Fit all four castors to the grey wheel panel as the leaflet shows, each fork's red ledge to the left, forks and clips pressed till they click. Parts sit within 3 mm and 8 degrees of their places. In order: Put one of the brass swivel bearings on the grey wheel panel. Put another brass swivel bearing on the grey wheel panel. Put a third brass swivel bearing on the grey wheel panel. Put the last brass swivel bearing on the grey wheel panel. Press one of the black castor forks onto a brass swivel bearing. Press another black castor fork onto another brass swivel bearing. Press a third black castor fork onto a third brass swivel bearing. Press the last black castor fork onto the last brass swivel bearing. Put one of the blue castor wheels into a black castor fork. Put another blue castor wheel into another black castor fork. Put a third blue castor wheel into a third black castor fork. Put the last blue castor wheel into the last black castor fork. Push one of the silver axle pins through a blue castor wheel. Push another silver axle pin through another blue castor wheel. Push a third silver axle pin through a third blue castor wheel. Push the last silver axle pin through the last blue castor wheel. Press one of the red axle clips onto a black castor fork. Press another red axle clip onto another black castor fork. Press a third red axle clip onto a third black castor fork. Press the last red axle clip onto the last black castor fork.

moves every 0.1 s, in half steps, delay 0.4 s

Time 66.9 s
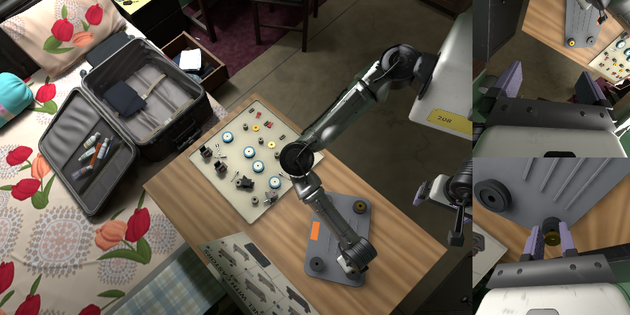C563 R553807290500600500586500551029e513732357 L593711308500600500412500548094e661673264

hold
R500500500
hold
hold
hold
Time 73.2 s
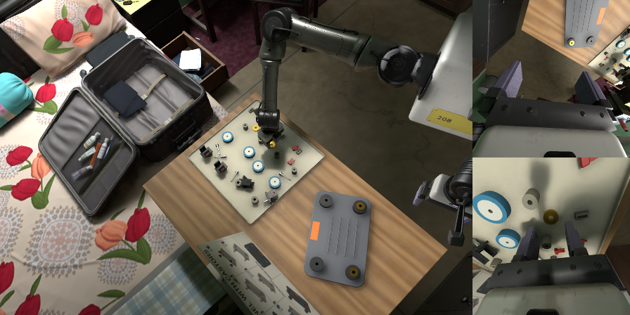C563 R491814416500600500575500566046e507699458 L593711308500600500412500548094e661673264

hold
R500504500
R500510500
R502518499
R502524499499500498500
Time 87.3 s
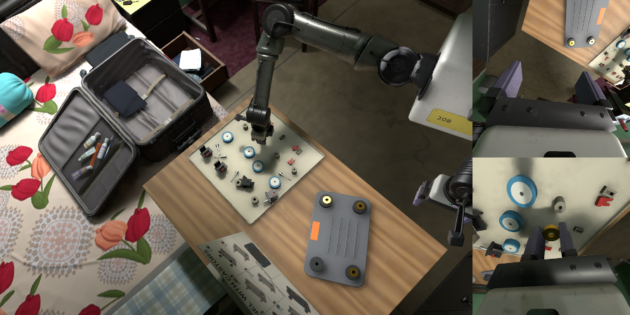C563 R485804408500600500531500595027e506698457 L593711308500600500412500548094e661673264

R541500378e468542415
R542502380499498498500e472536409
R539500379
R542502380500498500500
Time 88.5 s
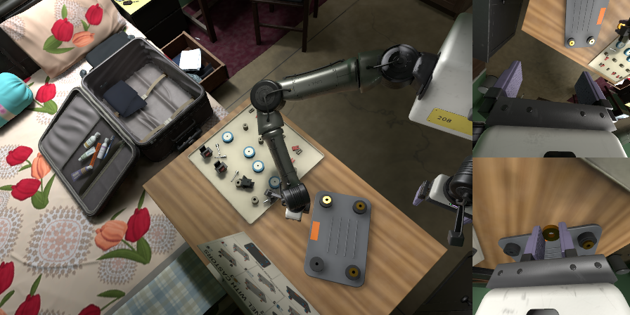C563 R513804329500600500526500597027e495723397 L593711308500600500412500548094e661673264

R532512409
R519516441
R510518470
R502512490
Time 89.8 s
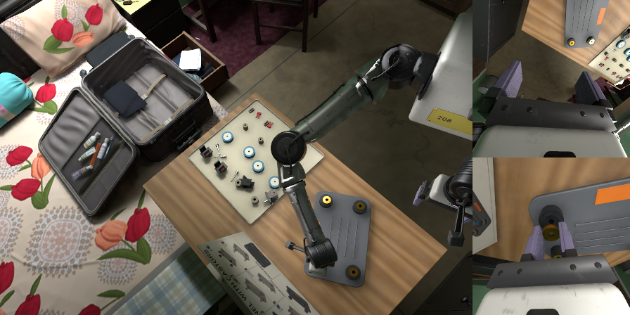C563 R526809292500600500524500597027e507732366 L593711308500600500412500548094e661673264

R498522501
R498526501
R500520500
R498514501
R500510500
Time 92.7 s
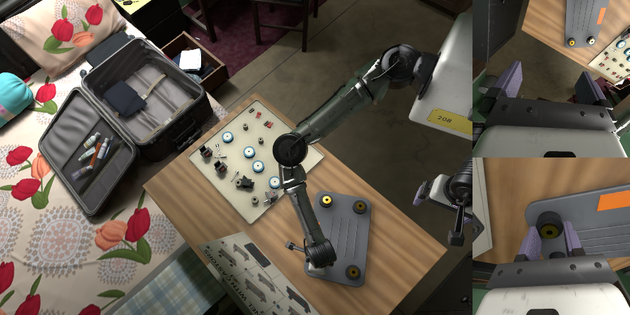C563 R525813294498600500523500597041e508733366 L593711308500600500412500548094e661673264

R434494608499466547500e473474588
R435496607497466547500e479478591
R435496607494464546500e486484601
R438498608491466545500e494488604
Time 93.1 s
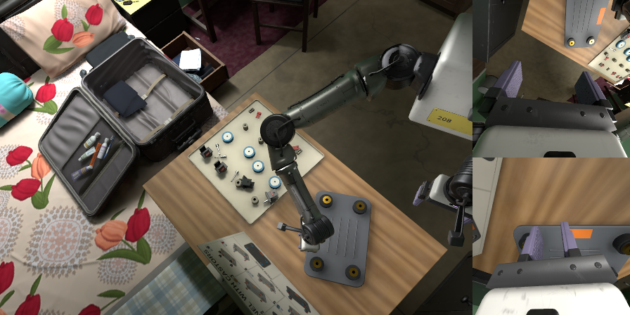C563 R512807316470596500502501600033e497724386 L593711308500600500412500548094e661673264

R443502601490472539500
R452506587490478530500
R464508566492484520500
R476512541495490512500
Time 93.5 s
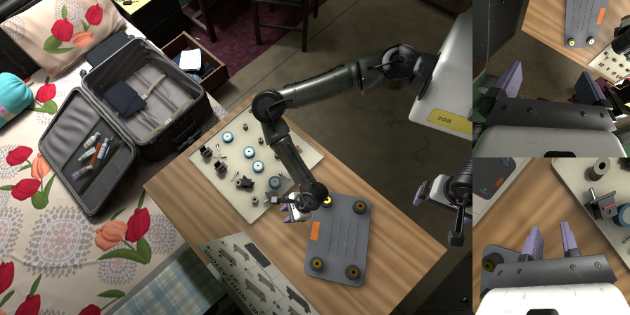C563 R499806337444582487479501598033e494721402 L593711308500600500412500548094e661673264

R487510518
R494506505499498503500
R498500501
hold
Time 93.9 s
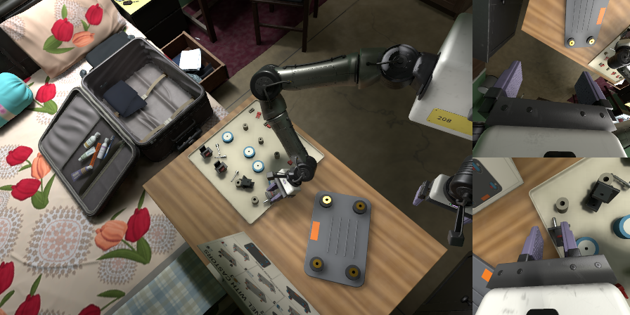C563 R489807356431566471462500592033e495719421 L593711309500600500412500548094e661673264

hold
hold
R500504500
R500510500499500498500
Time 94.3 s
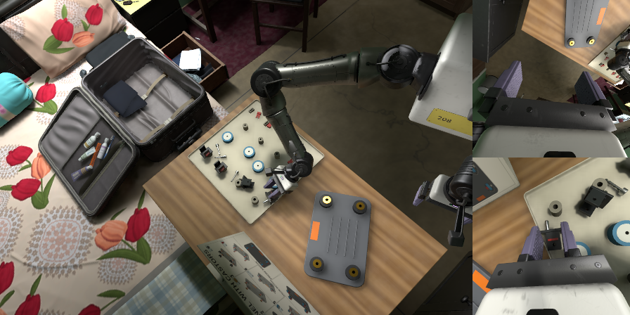C563 R487809358430564469460501592033e495719423 L593711308500600500412500548094e661673264

R503518501
R503524501498500496500
R503526501
R500524500
R500518500
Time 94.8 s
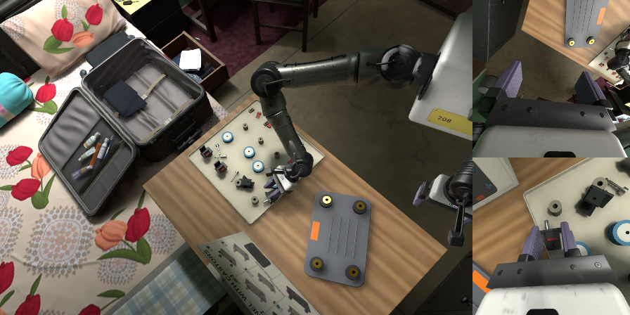C563 R487810358430564469460501592033e495720422 L593711308500600500412500548094e661673264

R500512500
hold
hold
R500500500500498500467
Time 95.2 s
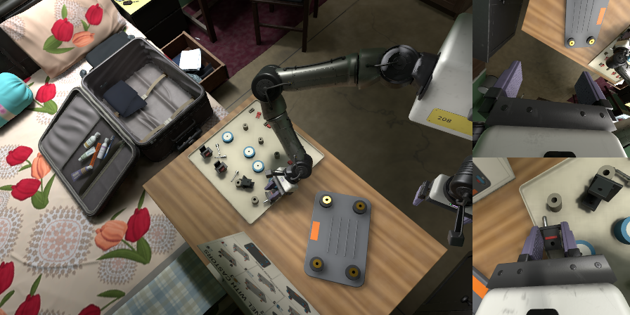C563 R487815358431565468460502592033e495723420 L593711308500600500412500548094e661673264

hold
R498500501500500500500
hold
R500500500
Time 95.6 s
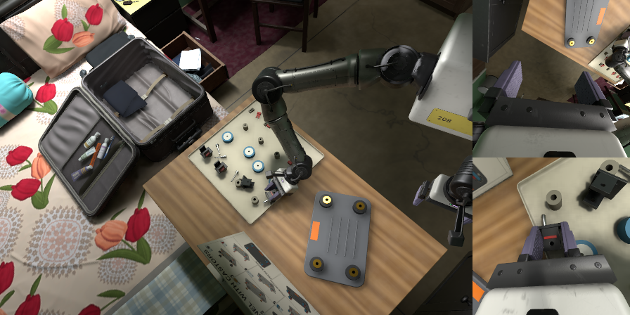C563 R487816358431565468460502592033e495723419 L593711308500600500412500548094e661673264

hold
hold
hold
R500486500
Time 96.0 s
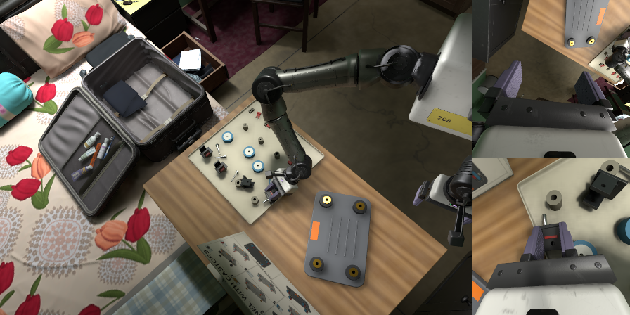C563 R487816358431565468459502591028e495723420 L593711308500600500412500548094e661673264

R502470499501502497500
R511446490504514491500
R523430479506528481500
R543436460506542472500e491478464
R562454446507552465500e489490429
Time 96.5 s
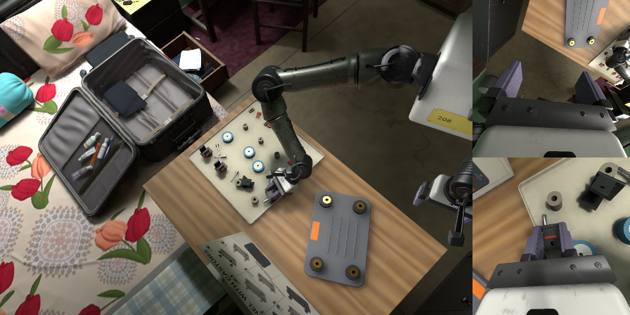C563 R487814358431565468459502591027e495722420 L593711308500600500412500548094e661673264

R572472439505556462500
R572484439500558460500
R568492443495558460500
R566496444491556460500
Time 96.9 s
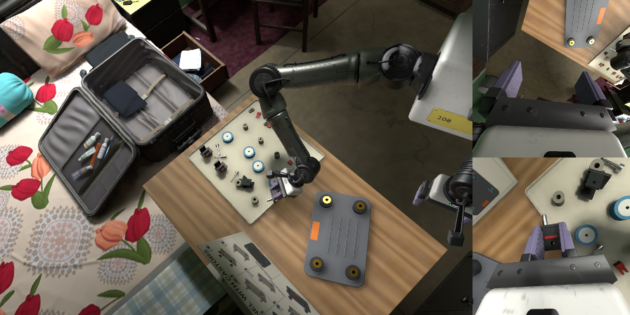C563 R494801353437577486483503598027e494717419 L593711309500600500412500548094e661673264

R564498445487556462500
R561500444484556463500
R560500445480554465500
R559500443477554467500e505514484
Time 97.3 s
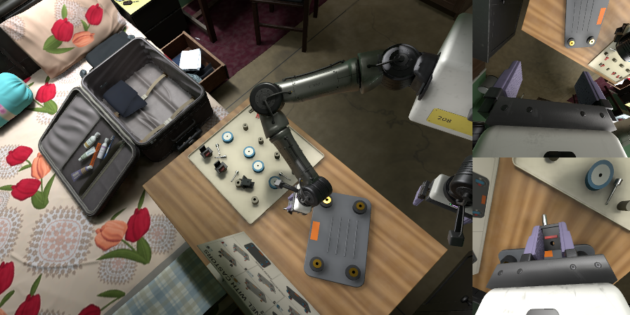C563 R509798340462592507526503596027e494719403 L593711308500600500412500548094e661673264

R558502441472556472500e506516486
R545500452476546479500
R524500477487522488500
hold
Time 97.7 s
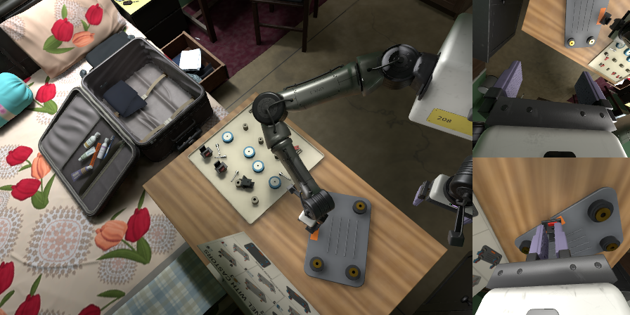C563 R523798328491600505564502577011e495723396 L593711308500600500412500548094e661673264

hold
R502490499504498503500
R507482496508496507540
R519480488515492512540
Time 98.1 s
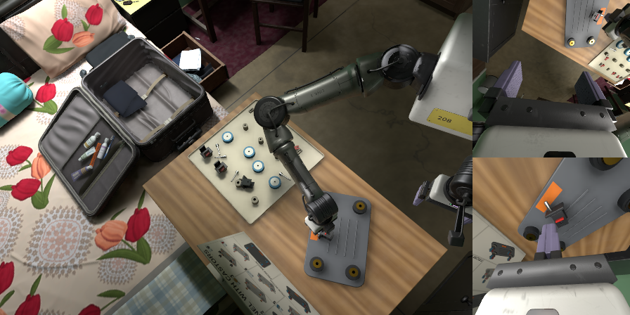C563 R530798320504600492582501557000e496725394 L593711308500600500412500548094e661673264

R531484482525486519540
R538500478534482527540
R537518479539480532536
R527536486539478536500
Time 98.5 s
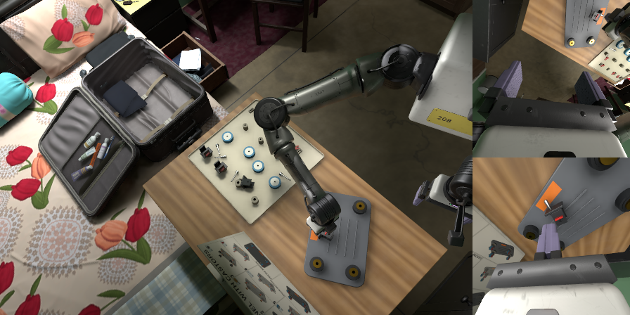C563 R531796320501600496581502559000e496725392 L593711308500600500412500548094e661673264

R514548493537478537500
R505552497532480536500
R500548500524484530500
R498538501516490519500e533516463
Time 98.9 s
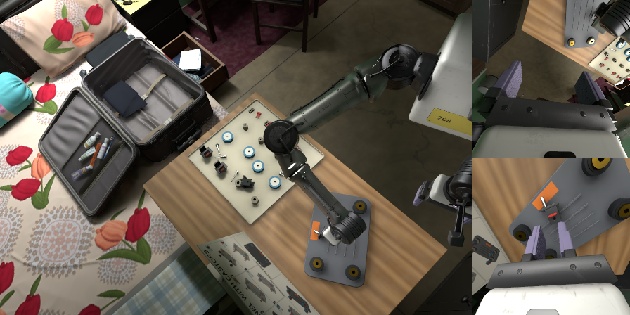C563 R539797315479596520572501570030e502727372 L593711308500600500412500548094e661673264

R498526501508494512500
R498512501503496505500
hold
hold
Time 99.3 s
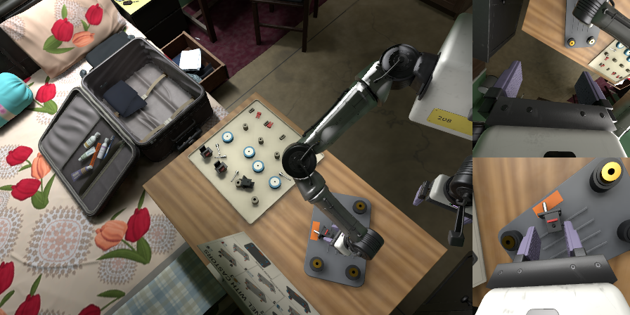C563 R540809315453581536561501579043e515733354 L593711308500600500412500548094e661673264

hold
hold
R497502504501500502500
R493504508505498504500
R487510514511496512500
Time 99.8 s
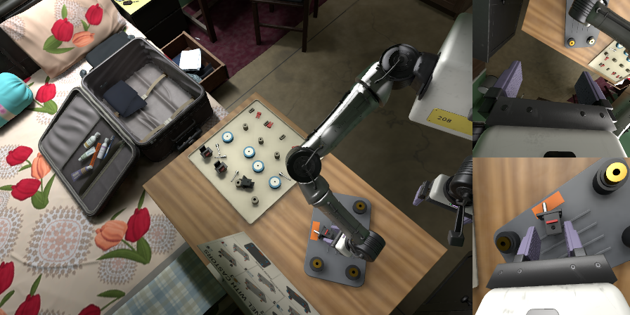C563 R540810315450579536559501580043e516734353 L593711308500600500412500548094e661673264

R486516516514496518500
R492524511509496513500
R497528504
R498524501
R498516501
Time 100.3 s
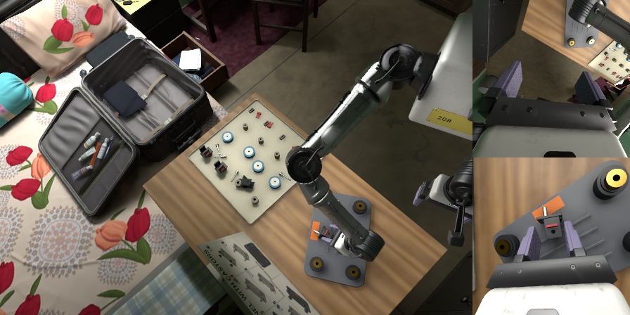C563 R538811317446575538558501581043e517735353 L593711308500600500412500548094e661673264

R500508500
hold
hold
R500498500500500500460
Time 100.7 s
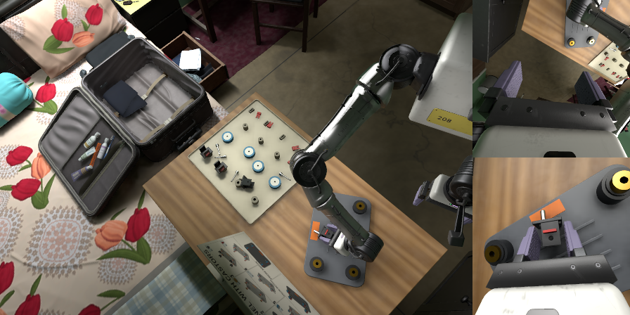C563 R537817318441570540557501582043e520739351 L593711308500600500412500548094e661673264

R500498500500500500460
R500500500500500500460
hold
hold
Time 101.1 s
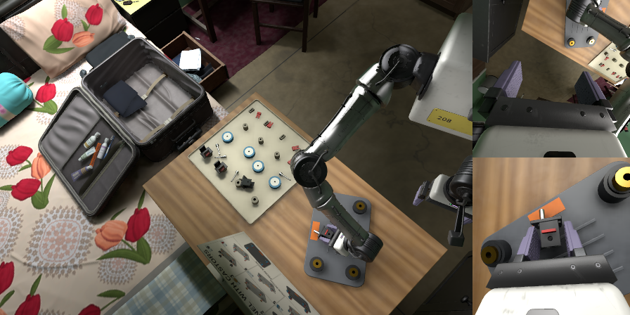C563 R537817318441570540557501582043e520739351 L593711308500600500412500548094e661673264

hold
R500500500500500500461
hold
hold
hold
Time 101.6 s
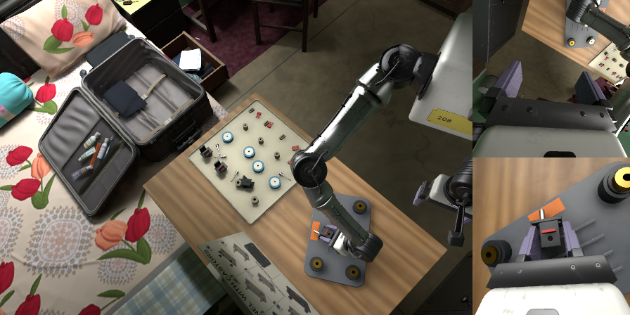C563 R537817318441570540557501582031e520739351 L593711308500600500412500548094e661673264

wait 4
R500488500
R500472500499502498500
R503454496492512488500
R506444495482524478500
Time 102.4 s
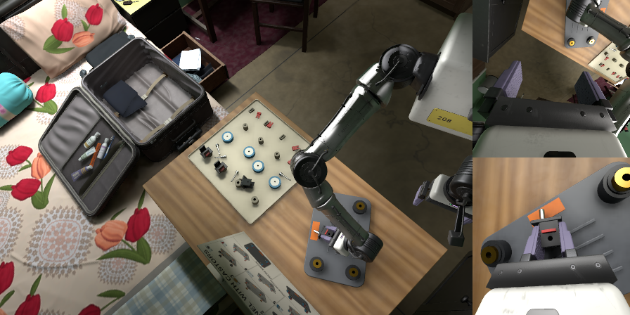C563 R537817318441570540557501582028e520739351 L593711308500600500412500548094e661673264

R512444489474534471500
R518450482467540465500e458474546
R524460472460542466500
R526466467458542470500
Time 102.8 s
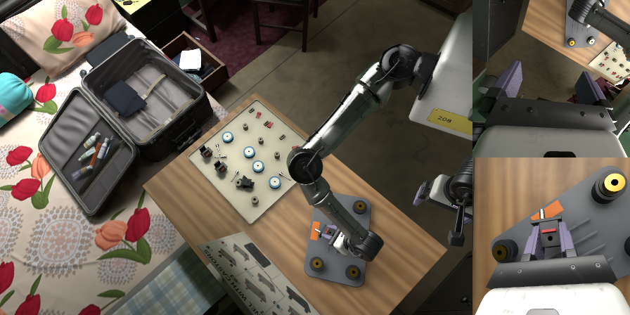C563 R538809318451578539564501577028e515734355 L593711308500600500412500548094e661673264

R527476461457542473500
R529484456453542474500
R528490454452542480500
R528494454449542483500
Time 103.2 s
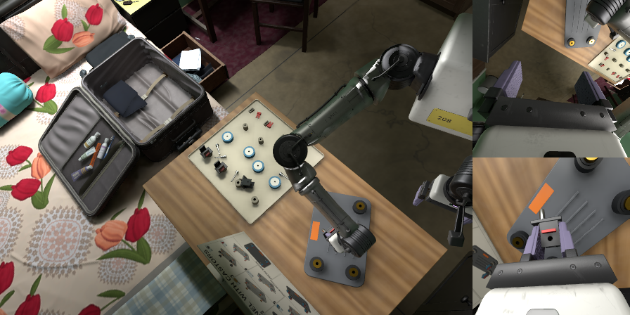C563 R542800313479594528582502557028e508730363 L593711308500600500412500548094e661673264

R528496450447542489500
R527498448447542493500
R528500445446542496500
R528502445448540499500
